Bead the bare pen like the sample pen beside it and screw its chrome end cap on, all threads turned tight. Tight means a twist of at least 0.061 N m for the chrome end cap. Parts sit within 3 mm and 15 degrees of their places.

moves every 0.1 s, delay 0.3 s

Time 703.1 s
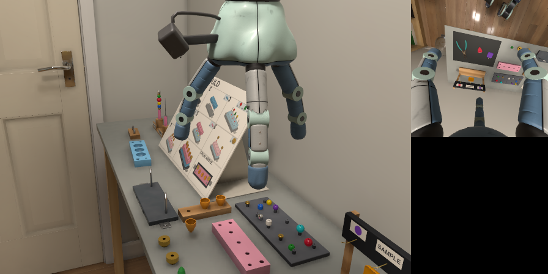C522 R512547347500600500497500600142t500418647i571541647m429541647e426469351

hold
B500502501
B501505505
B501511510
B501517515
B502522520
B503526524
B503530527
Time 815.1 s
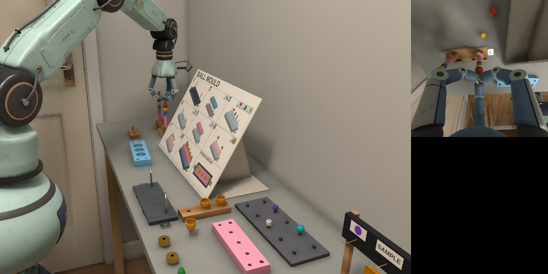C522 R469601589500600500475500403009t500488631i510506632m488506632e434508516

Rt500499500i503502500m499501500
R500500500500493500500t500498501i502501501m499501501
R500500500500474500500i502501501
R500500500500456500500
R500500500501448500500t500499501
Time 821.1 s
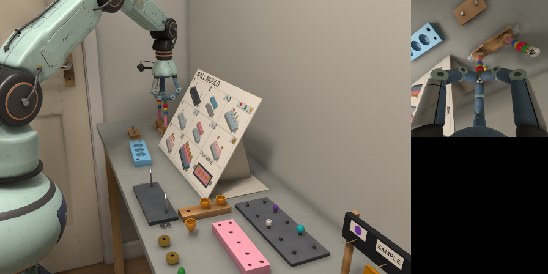C522 R469601589500600499575500567007t500488631i510505632m490505631e434508516

R500500500500553500500
R500500500500553500500
R500500500500553500500
R500500500500553500500
R500500500500552500500
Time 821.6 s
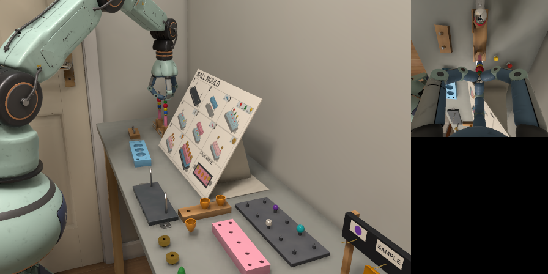C522 R469601589500600500597500475007t500488631i510505632m490505631e434508516

R500500500500552499500
R500500500500553499500
R500500500500553500500
R501500500500547500500t500506496i490495493m508496495
R501500500500530500500t500501499i497499498m502499499
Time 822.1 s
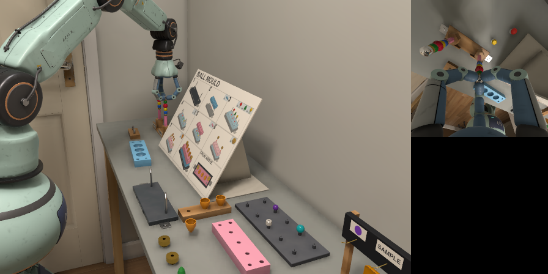C522 R469601589500600500533500405007t500488631i510505632m490505631e434508516

R500500500500515500500t500498500i501501500m499501500
R500500499500506500500t500496500i503501500m497502500
Rt500496500i503502500m497502500
R500500500
Ri502502500m498501500
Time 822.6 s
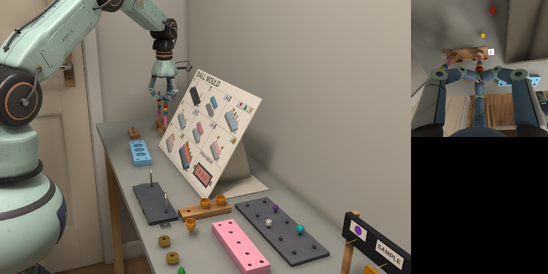C522 R469601589500600500474500404010t500486632i512506632m489506632e434508516

R500500500500493500500
R500500500500473500500t500499501i501501500
R500500500500455500500m499501501
R500500500500447500500
R500500500500447500500
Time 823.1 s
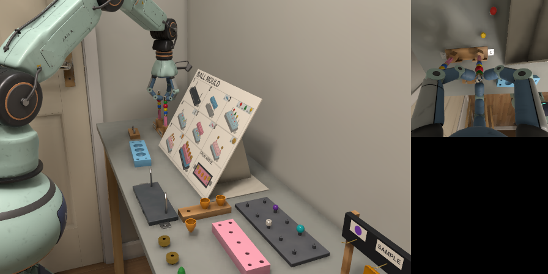C522 R469601589500600500482500402017t500483632i515508632m486508632e434508515

R500500500500447500500
R500500500500447500500
R500500500500447500500
R500500500500448500500
R500500500500448500500
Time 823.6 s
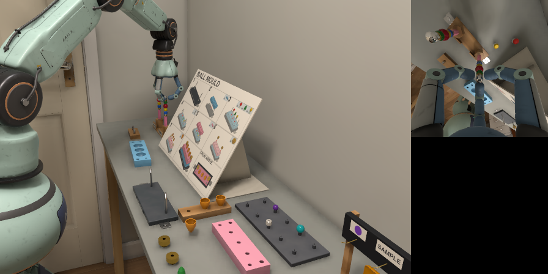C522 R469601589500600500571500430019t500482632i515509632m485509633e434508516

R500500500500447500500
R500500500500447500500
R500500500500447500500
R500500500500447500500
R500500500500447501500
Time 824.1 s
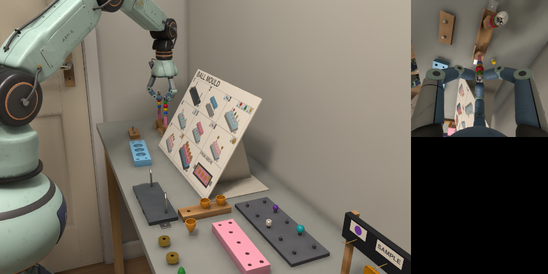C522 R469601589500600500598500521019t500482632i515509632m485509633e434508516

R500500500500447501500
R500500500500447500500
R500500500500447500500
R500500500500447500500
R500500500500447500500
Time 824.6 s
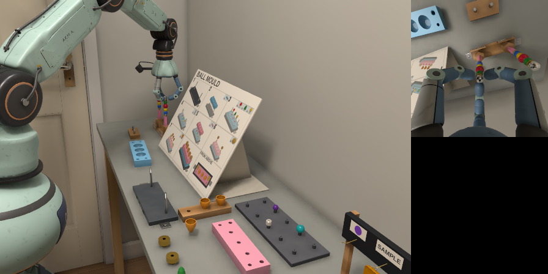C522 R469601589500600500535500594019t500482632i515509632m485509633e434508516

R500500500500446500500
R500500500501447500500
R500500500501448500500
R500500500500446500500
R500500500500446500500
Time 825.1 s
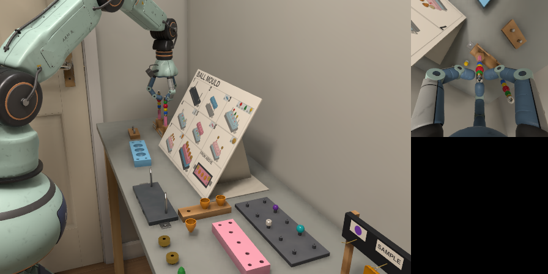C522 R469601589500600500441500581019t500482632i515509632m485509633e434508516

R500500500500446500500
R500500500500448500500
R500500500500447500500
R500500500501447500500t500505500i496498500m504497500
R500500500501447500500
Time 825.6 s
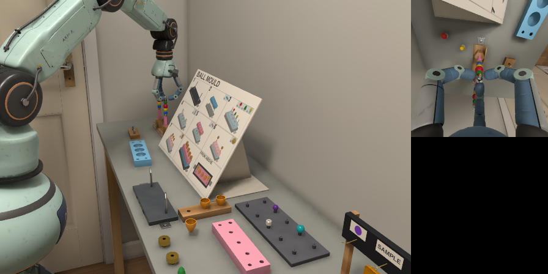C522 R469601589500600500400500494019t500482632i515509632m485509633e434508516

R500500500500453500500t500505500i496498500m504497500
R500500500500474500500t500504500i496497500m505497500
R500500500500491500500t500500499i499499499m502499499
R500500500t500504496i493496494m507496494
Rt500508493i488493490m512493489
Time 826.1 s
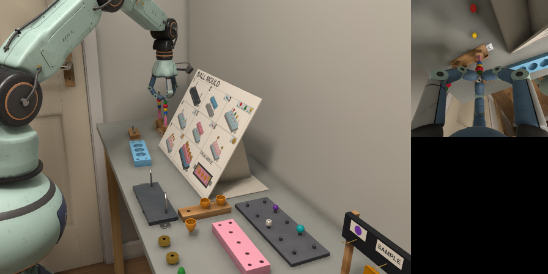C522 R469601589500600500443500418011t500487633i512507633m488507633e434508516

R500500500500507500500t500511493i486492489m514492488
R500500500500526500500i488493491
R500500500500544500500m513493490
R500500500500552500500
R500500500500553500500
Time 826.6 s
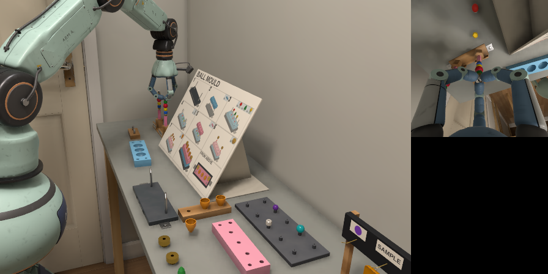C522 R469601589500600500439500421007t500488631i510506631m490505631e434508516

R500500500500552500500
R500500500500553500500
R500500500499552500500
R500500500499552500500
R500500500500552500500
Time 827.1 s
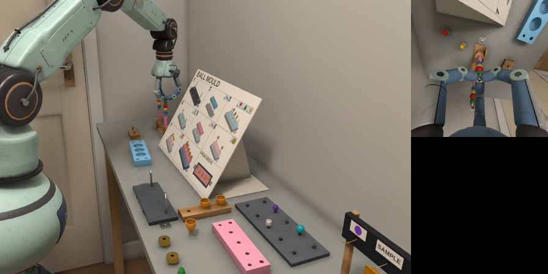C522 R469601589500600501400500506007t500488632i510506631m491506631e434508515

R500500500500553500500
R500500500500552500500
R500500500500552500500t500510493i488493491m511491491
R500500500500553500500
R500500500500553500500
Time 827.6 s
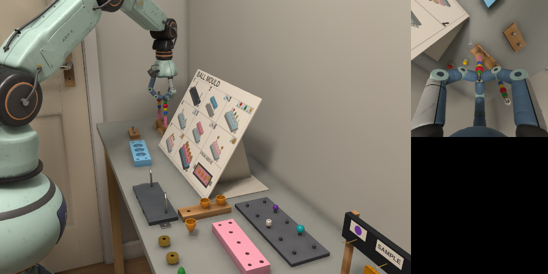C522 R469601589500600500449500586007t500488632i510506631m491506631e434508516

R500500500499553500500
R500500500499553500500
R500500500500552500500
R500500500500553500500
R500500499500552500500
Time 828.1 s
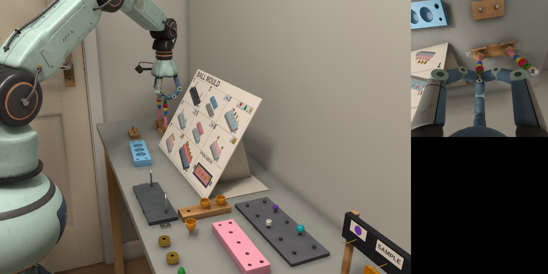C522 R469601589500600500543500590007t500488632i510506631m491506631e434508516

R500500500500553500500
R500500500500553500500
R500500500500553500500
R500500500500552500500
R500500500500552500500
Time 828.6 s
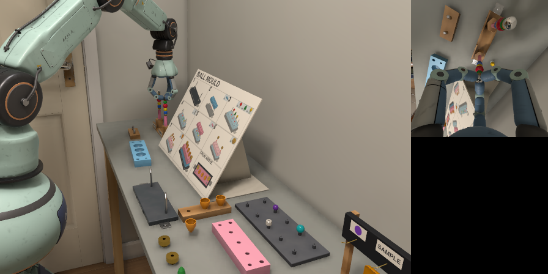C522 R469601589500600500599500514007t500488632i510506631m491506631e434508516

R500500500499552500500
R500500500499553500500t500510492i488493491m510490491
R500500500500553500500
R500500500500552500500
R500500500500552500500
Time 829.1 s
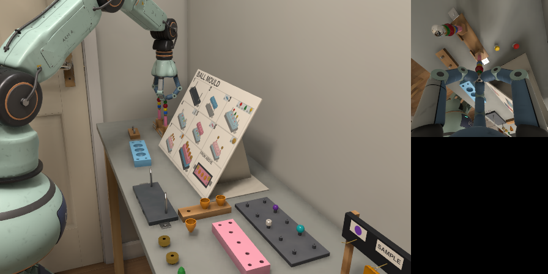C522 R469601589500600500566500425007t500488632i510506631m491506631e434508516

R500500500500547500500t500507495i492495494m507494495
R501500500500531500500t500502499i498499499m502498499
R501500500500516500500t500499500i501501500m499501500
Rt500497500i503502500m497501500
Rt500496500i503503500m496501500
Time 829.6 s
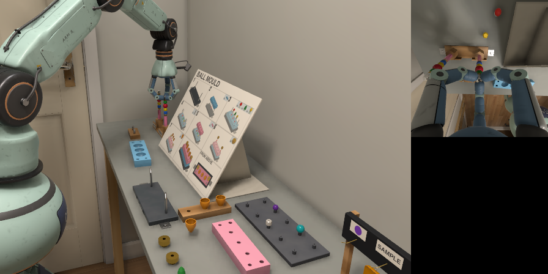C522 R468601589500600500481500402007t500487632i510505631m491506631e434508516

hold
Rm497501500
R500500500500493500500
R500500500500474500500i501501500m498501500
R500500500500456500500t500499500i501501501m499501501
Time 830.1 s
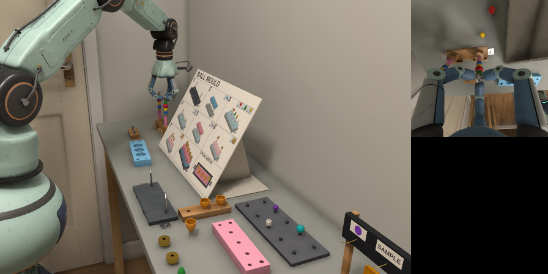C522 R469601589500600500473500404016t500483632i514508632m487508632e434508516

R500500500500448500500
R500500500500446500500
R500500500500447500500
R500500500501447500500
R500500500501447500500
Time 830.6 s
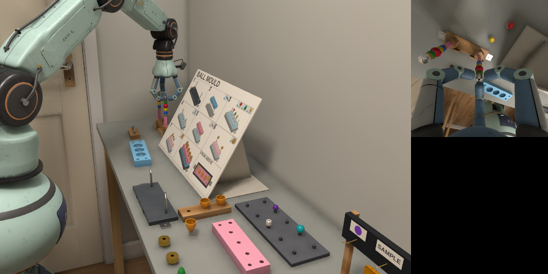C522 R469601589500600500537500407019t500482632i515509633m485509632e434508516

R500500500500447500500
R500500500500447500500
R500500500500448500500
R500500500500446500500
R500500500500446500500
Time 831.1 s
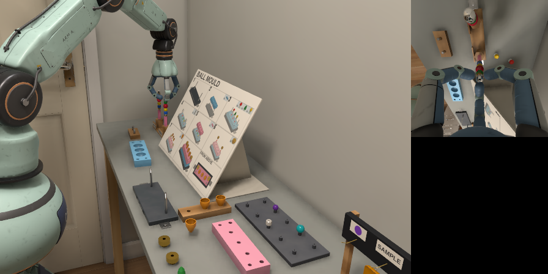C522 R469601589500600500598500481020t500482632i515509633m485509633e434508516

R500500500500447500500
R500500500500447500500
R500500500500446500500
R500500500500447500500
R500500500500448500500
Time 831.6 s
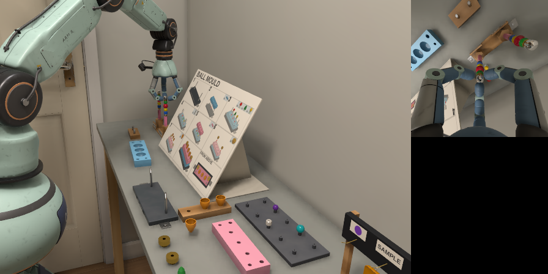C522 R469601589500600500569500572020t500482632i515509633m485509633e434508516

R500500500500448500500
R500500500500447500500
R500500500500447500500
R500500500500447500500
R500500500500448500500
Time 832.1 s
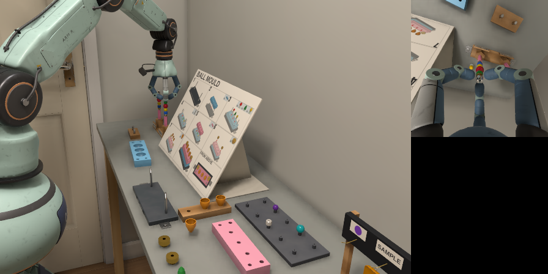C522 R469601589500600500477500597020t500482632i515509633m485509633e434508516

R500500500500447500500
R500500500500447500500
R500500500500448500500
R500500500500448500500
R500500500500447500500
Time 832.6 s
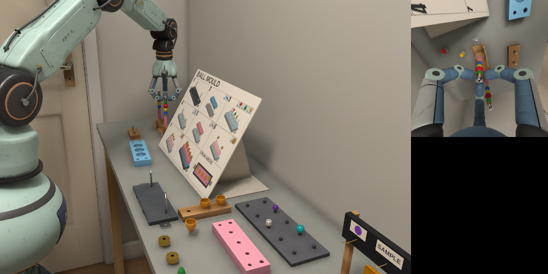C522 R469601589500600500406500533020t500482632i515509633m485509633e434508516

R500500500500447500500t500505500i496497500m504497500
R499500500501447500500
R499500500501453500500t500505500i496497500m504497500
R500500500500473500500t500504500i495498500m505498500
Rt500499500i498499499m501500499
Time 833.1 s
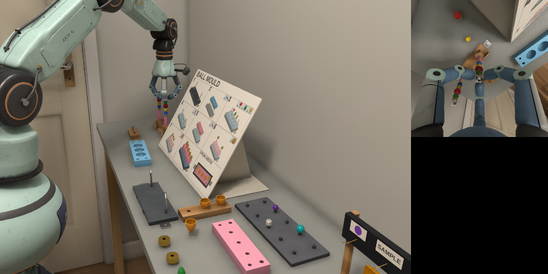C522 R469601589500600500420500439016t500484632i514508633m486508633e434508516

Rt500504497i493496495m507496495
R500500500t500508494i488493490m512493490
Rt500511492i486492488m515492488
R500500500500509500500t500510493m514493489
R500500500500530500500i488493490
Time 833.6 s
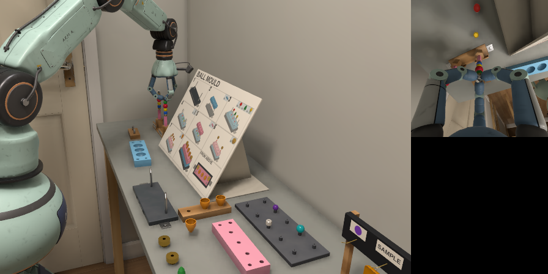C522 R469601589500600500445500417009t500487632i510506632m489506632e434508516

R500499500500548500500t500509494
R500499500500555500500m513492490
R500500500500556500500m512491490
R501500500500555500500
R501500499500556500500
